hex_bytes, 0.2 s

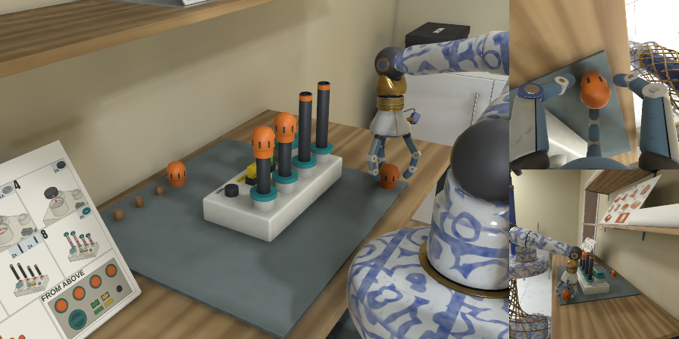R 305 567 1113, 2 98 -18, 12 -19 -98, 64, tips 0 -40 146, 35 20 146, -34 20 146. Base. Camera 1433, -1 45 89, 100 2 0

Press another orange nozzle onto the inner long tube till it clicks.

7FF7FC80D8008008008C1800800800800800800800800800800800800
